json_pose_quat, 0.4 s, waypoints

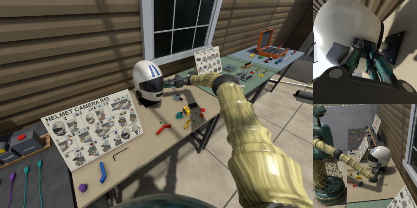R 961 -318 960, 2 100 -1, 0 -1 -100, 17. Base. Head -15 40. Camera 133 -22 1484, 74 -19 -64, -26 -97 0
{"arm": {"position": [0.961, -0.318, 0.960], "rotation": [0.704, -0.710, 0.008, -0.007], "gripper": 0.017}, "base": [0.000, 0.000, 0.000], "head": [-0.258, 0.699]}

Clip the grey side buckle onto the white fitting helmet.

{"arm": {"position": [0.962, -0.319, 0.945], "rotation": [0.695, -0.719, 0.004, -0.008], "gripper": 0.000}}
